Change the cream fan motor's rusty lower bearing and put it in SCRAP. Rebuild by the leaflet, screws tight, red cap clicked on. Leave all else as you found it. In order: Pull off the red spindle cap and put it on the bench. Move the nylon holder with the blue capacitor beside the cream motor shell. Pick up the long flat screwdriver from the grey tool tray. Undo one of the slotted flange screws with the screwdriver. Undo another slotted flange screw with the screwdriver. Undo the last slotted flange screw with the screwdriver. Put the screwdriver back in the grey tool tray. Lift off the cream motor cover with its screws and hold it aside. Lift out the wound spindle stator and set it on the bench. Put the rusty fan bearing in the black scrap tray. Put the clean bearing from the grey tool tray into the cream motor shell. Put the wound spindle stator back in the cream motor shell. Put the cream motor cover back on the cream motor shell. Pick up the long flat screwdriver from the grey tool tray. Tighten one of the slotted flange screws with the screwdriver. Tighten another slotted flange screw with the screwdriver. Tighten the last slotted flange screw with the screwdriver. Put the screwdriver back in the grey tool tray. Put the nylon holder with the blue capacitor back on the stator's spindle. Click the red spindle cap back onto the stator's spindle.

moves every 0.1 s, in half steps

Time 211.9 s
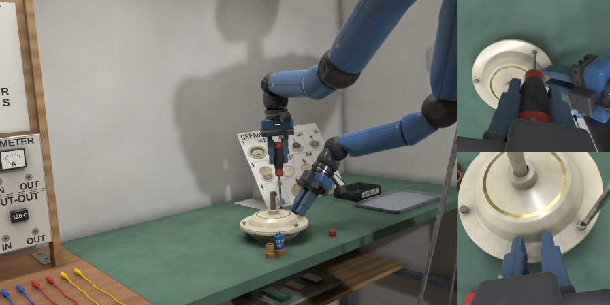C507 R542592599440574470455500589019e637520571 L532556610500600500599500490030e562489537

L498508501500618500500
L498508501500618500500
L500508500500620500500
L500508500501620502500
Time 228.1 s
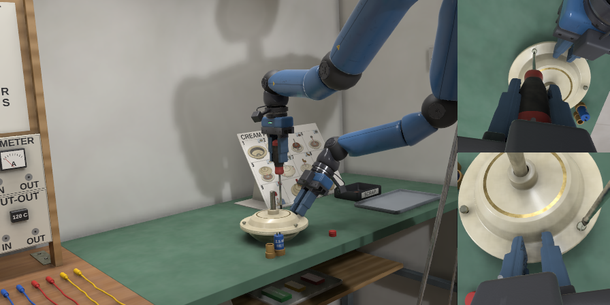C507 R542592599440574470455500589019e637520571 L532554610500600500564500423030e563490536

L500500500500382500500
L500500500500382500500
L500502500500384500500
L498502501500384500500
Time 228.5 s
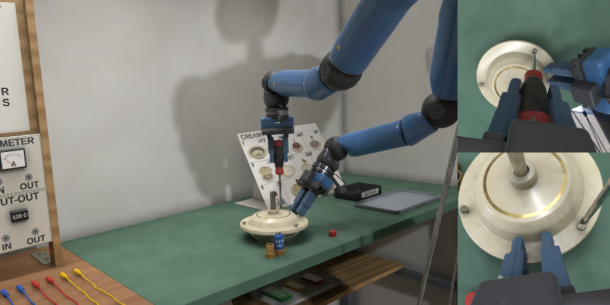C507 R542592599440574470455500589019e637520571 L533554610499600500600501502030e563490536

L499500503502382499500
L500502500502382499500
L500502500499384498500
L498502501499384498500
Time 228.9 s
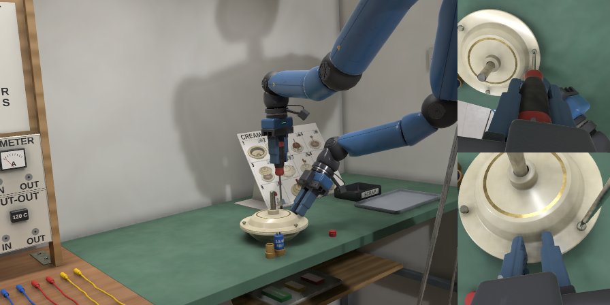C507 R542592599440574470455500589019e637520571 L533555610500600500562500579030e563490536

L498502501500390500500
L500502500500432500500
L501500502500476500500
hold
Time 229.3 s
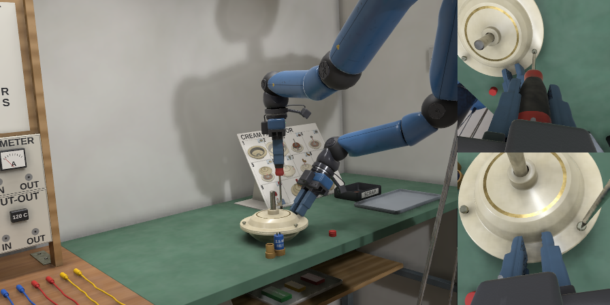C507 R542592599440574470455500589019e637520571 L533555610500600500513500599030e563490537

hold
L498500501500500500500
hold
L498506501500512500500
L498512501500532500500
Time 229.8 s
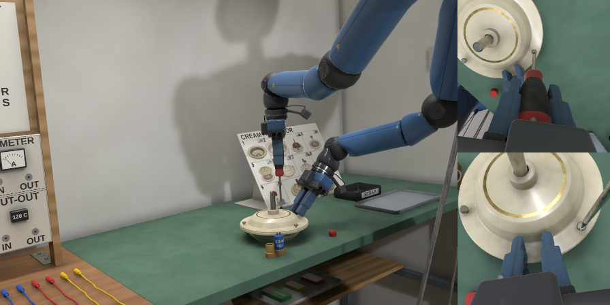C507 R542592599440574470455500589019e637520571 L532556610500600500520500598030e563490537

L500510500500568500500
L500510500501600502500
L500510500500616500500
L498510501500620500500
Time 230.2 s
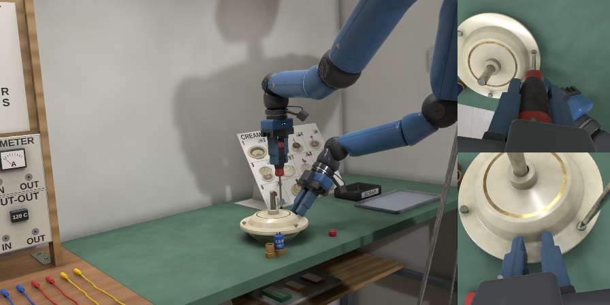C507 R542592599440574470455500590019e637520571 L533556610500600500581500558030e563489537

L499510498500618500500
L499510498500618500500
L500510500500620500500
L500510500500620500500
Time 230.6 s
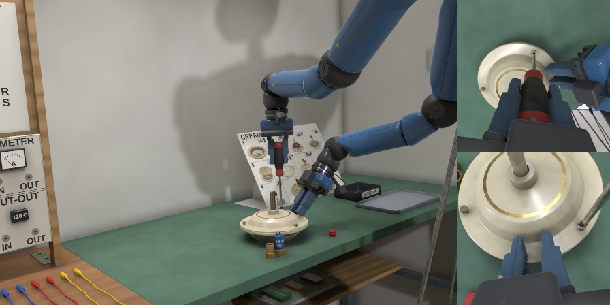C507 R542592599440574470455500590019e637520571 L533556610500600500596500473030e562489537

L500510500501618502500
L500510500503618501500
L500510500502620499500
L498510501500620500500
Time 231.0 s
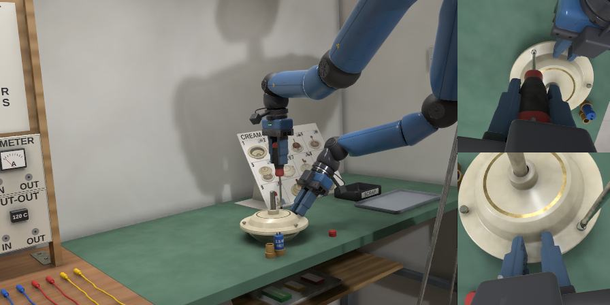C507 R542592599440574470455500590019e637520571 L533556610500600500539500408030e563489537

L500510500501620502500
L500510500503618501500
L500508500502618499500
L500504500502608499500
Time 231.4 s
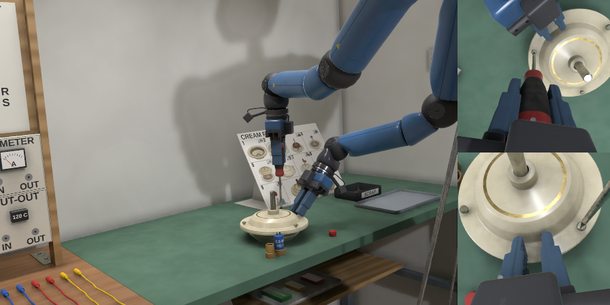C507 R542592599440574470455500589019e637520571 L533556610500600500453500412030e563490537

L500496500502552499500
L500490500500488500500
L498490501500432500500
L501496502500398500500
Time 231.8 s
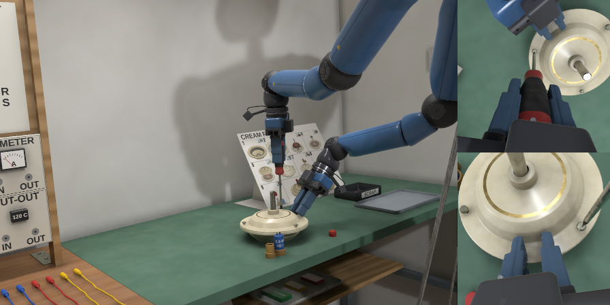C507 R542592599440574470455500589019e637520571 L533554610500600500473500404030e563490536

L500498500500386500500
L498500501500384500500
L498500501500384500500
L498500501500384500500
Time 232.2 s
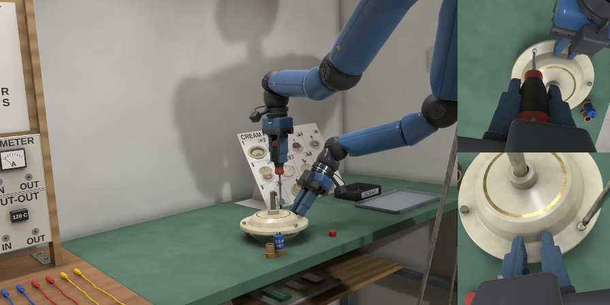C507 R542592599440574470455500589019e637520571 L533554610500600500557501418030e563491536

L500500500499384498500
L500502500499382498500
L498502501500382500500
L498502501500384500500
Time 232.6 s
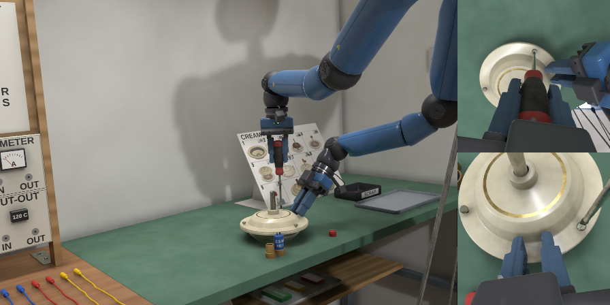C507 R542592599440574470455500589019e637520571 L533555610500600500598500482030e563490536

L500502500500384500500
L500502500500382500500
L500502500500382500500
L498502501500392500500
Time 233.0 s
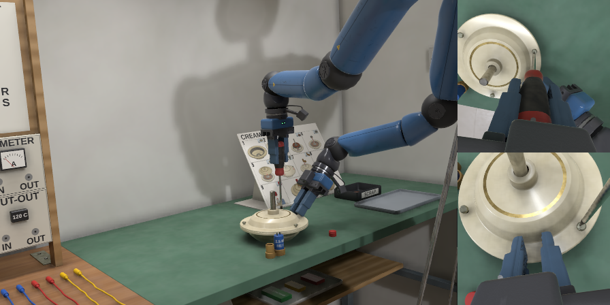C507 R542592599440574470455500589019e637520571 L533555610500600500569500572030e563490536

L498500501500434500500
L498500501500476500500
L500500500
hold
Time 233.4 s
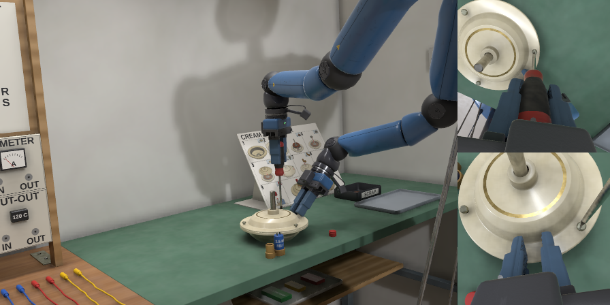C507 R542592599440574470455500589019e637520571 L533555610500600500553500585030e563490536

hold
L499500503500496500500
L499502503500494500500
L501506502500508500500
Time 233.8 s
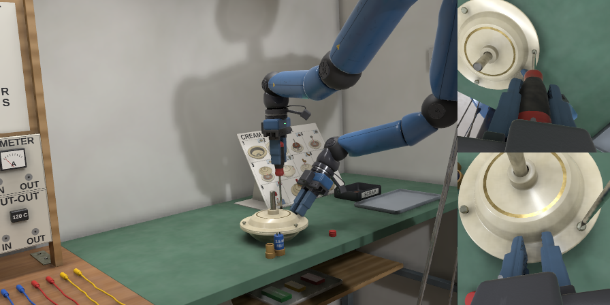C507 R542592599440574470455500589019e637520571 L533556610500600500552500585030e563490537

L501512502500528500500
L500510500500558500500
L500506500502582499500
L500506500502592499500
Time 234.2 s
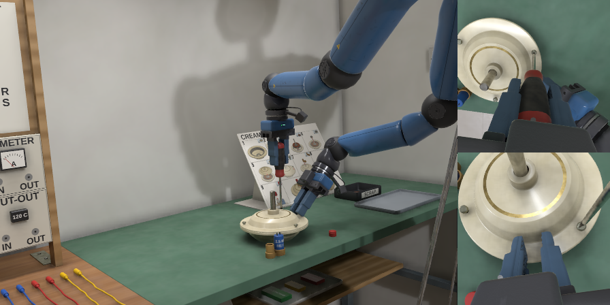C507 R542592599440574470455500589019e637520571 L533556610500600500586500552030e563490537

L500506500500594500500
L501506502500594500500
L500506500500596500500
L500504500500596500500
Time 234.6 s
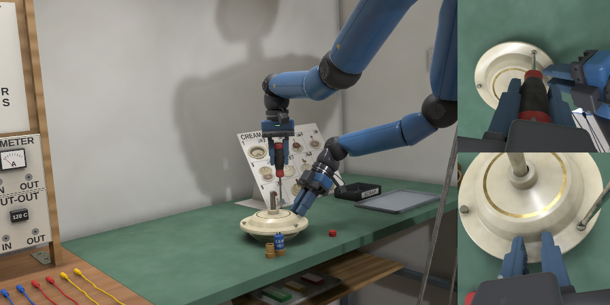C507 R542592599440574470455500589019e637520571 L533556610500600500598500483030e563490537

L500500500500586500500
L498492501500538500500
L498486501500480500500
L498486501500430500500
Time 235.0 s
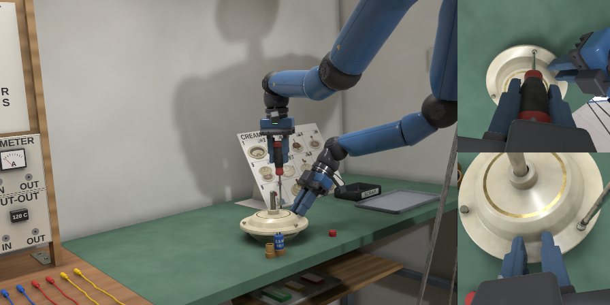C507 R542592599440574470455500589019e637520571 L533555610499600500596501471030e563490536

L500496500500398500500
L500500500499386498500
L498500501501384497500
L498500501500384500500
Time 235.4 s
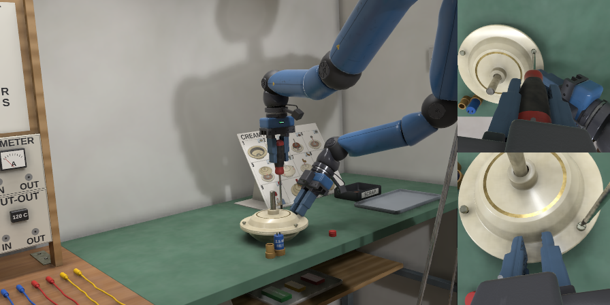C507 R542592599440574470455500589019e637520571 L533554610500600500590500544030e563490537

L500500500500384500500
L500500500500382500500
L497502499500382500500
L498502501500384500500
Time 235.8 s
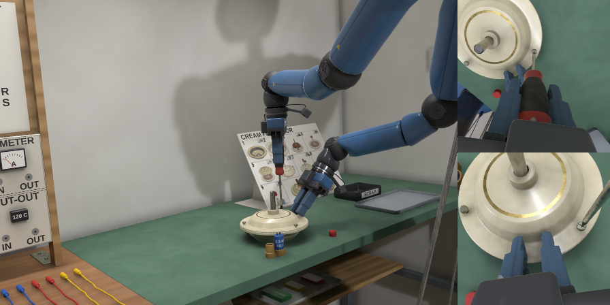C507 R542592599440574470455500589019e637520571 L532555610500600500511500599030e563490536

L500502500500384500500
L500502500500382500500
L500502500500382500500
L500500500500384500500
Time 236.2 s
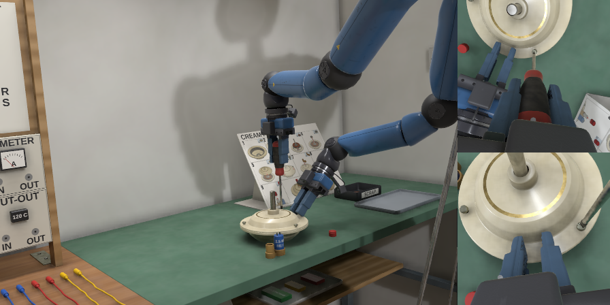C507 R542592599440574470455500589019e637520571 L533555610500600500430500571030e563490536

L500502500500392500500
L498502501500432500500
L498500501500476500500
hold
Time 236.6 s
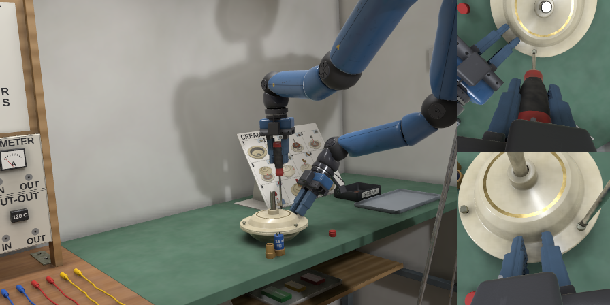C507 R542592599440574470455500589019e637520571 L533555610500600500407500537030e563490536

hold
L500500500500502500500
L498502501500504500500
L498508501
L498512501500502500500
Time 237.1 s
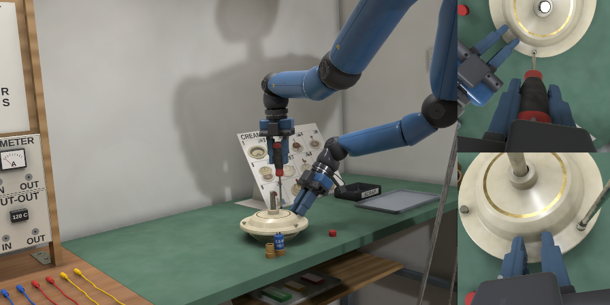C507 R542592599440574470455500589019e637520571 L532556610500600500408500538030e563490537

L498510501500508500500
L500506500500514500500
hold
L500506500500504500500
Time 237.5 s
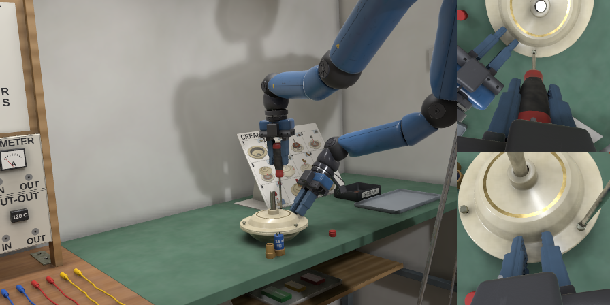C507 R542592599440574470455500589019e637520571 L532556610500600500410500544030e563490537

hold
hold
L500508500502526499500
L500508500502552499500
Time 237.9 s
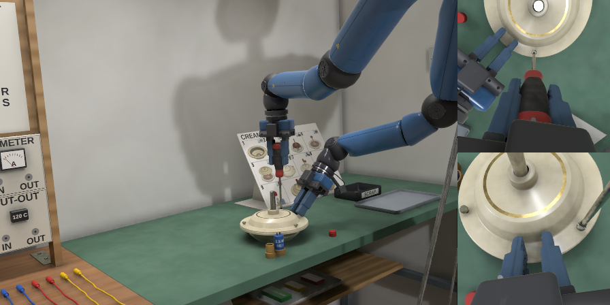C507 R542592599440574470455500589019e637520571 L532556610500600500414500551030e562490537

L500510500500562500500
L500510500500562500500
L500510500500558500500
L500510500500552500500
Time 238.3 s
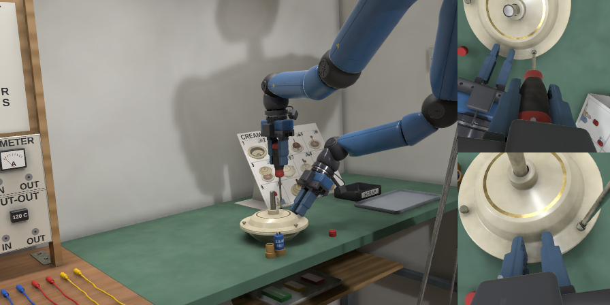C507 R542592599440574470455500590019e637520571 L532556610500600500444500583030e562489537

L500510500502540499500
L500510500502528499500
L500510500500522500500
L500510500500520500500
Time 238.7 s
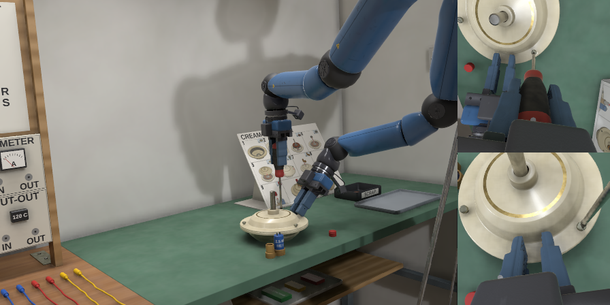C507 R542592599440574470455500590019e637520571 L532556610500600500464500593030e562489537

L500510500500520500500
L500510500500520500500
L500510500500522500500
L500510500500522500500
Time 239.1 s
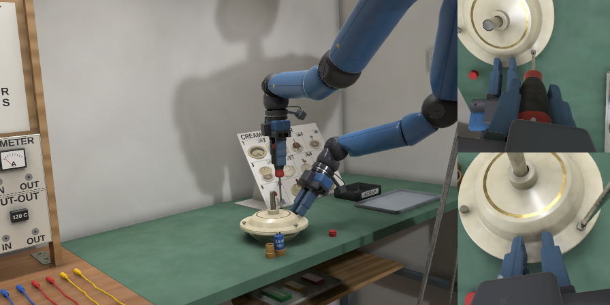C507 R542592599440574470455500590019e637520571 L532556610499600500476500597030e563489537

L499510498500520500500
L499510498500520500500
L499510498500522500500
L500510500499522498500
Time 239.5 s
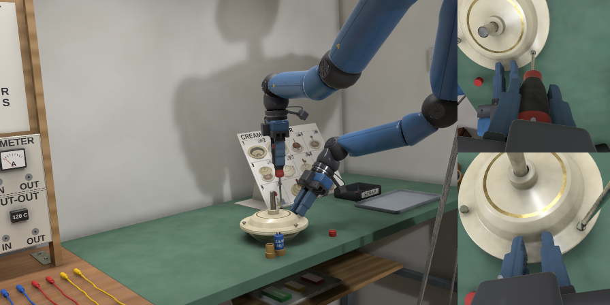C507 R542592599440574470455500590019e637520571 L532556610499600500489500599030e563490537

L500510500499522498500
L500510500500522500500
L502510499500520500500
R498500501500500500500 L498502501500498500500
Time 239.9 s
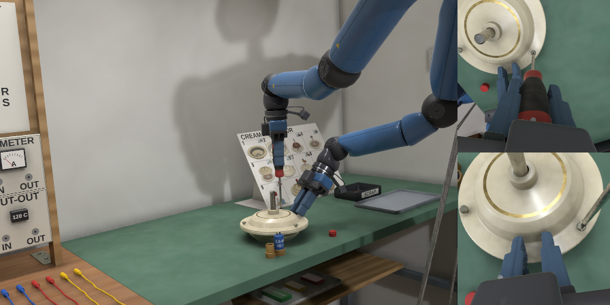C507 R542592599440574470455500590019e637520571 L532556610500600500500500600030e563489537

hold
hold
hold
hold
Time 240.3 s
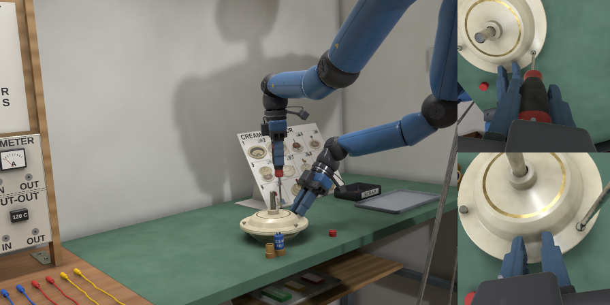C507 R542592599440574470455500590020e637520571 L532556611500600499498501600030e562489537

L500494500
L500488500
L500490500
hold
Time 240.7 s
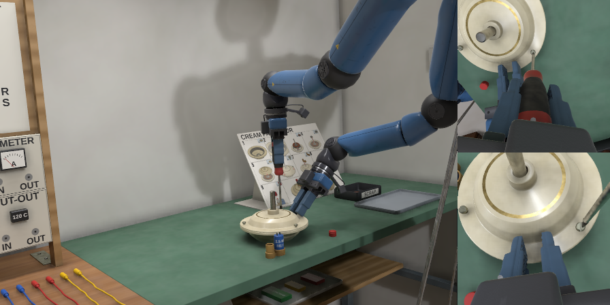C507 R542592599440574470455500589020e637520571 L532555611500600500498500600030e563490537

hold
R500504500 L488480489502484499500
R499506498 L470464476502466499500
L447468458500440500500
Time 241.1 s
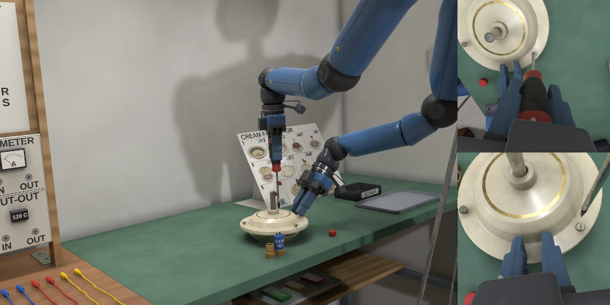C507 R542592599440574470455500589020e637520572 L530552609500600501489499599030e561492534

L429480442499416498500
L420492435499406498500
L418502436500406500500
L425512439498412501500
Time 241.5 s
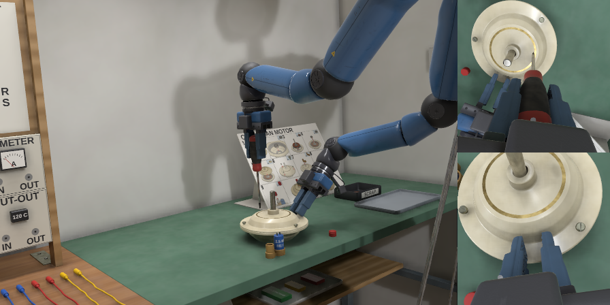C507 R542592599440574470455500589020e637520572 L515548596500600501433500574030e555495527

L436520446500422500500
L458520465500448500500
L480516484500476500500
L493512497498492501500
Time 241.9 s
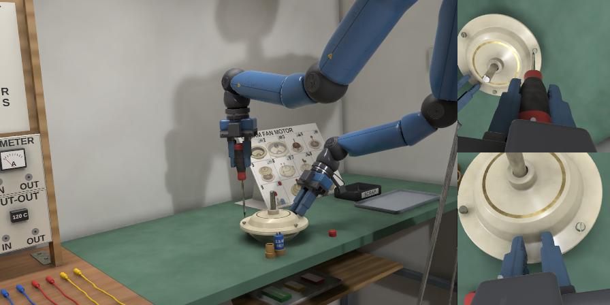C507 R542592599440574470455500590019e637520572 L503553586500600501406500533030e551497523

L498512501
L498506501500500500500
L498502501
hold
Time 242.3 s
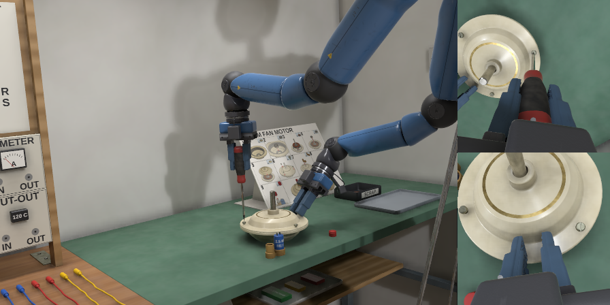C507 R542592599440574470455500589020e637520572 L503554586500600500405500532030e551497523

hold
L498500501500496500500
L499502503
L499508503500510500500
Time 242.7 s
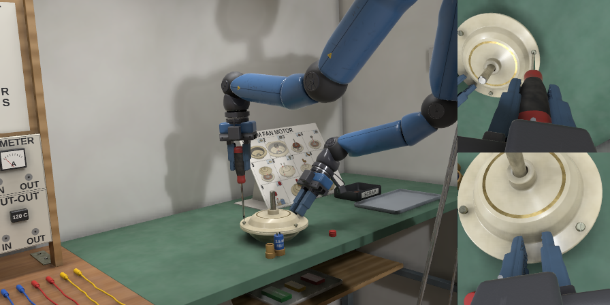C507 R542592599440574470455500589020e637520572 L503554587500600500405500530030e551496523

L498514501500532500500
L498510501500568500500
L498510501500600500500
L498510501500616500500
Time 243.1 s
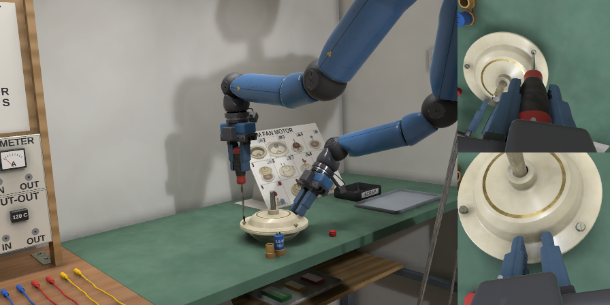C507 R542592599439574470455499590019e637520572 L503555587500600500438500578030e550495524

L498510501500618500500
L499510503501618502500
L499510503503620501500
L499510503503620501500
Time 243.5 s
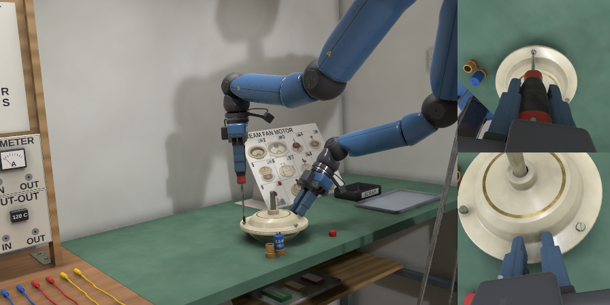C507 R542592599439574470455499590019e637520572 L503555587500600500522500597030e550495524

L501512502503618501500
L501512502503618501500
L501512502502620499500
L501512502502620499500
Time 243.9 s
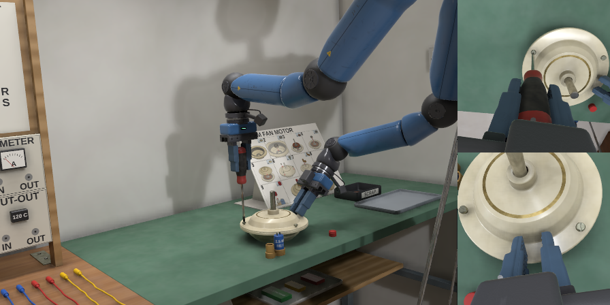C507 R542592599439574470455499590019e637520572 L503555588500600500585500553030e551495524

L502512499503620501500
L502512499503620501500
L502512499502618499500
L500512500502618499500
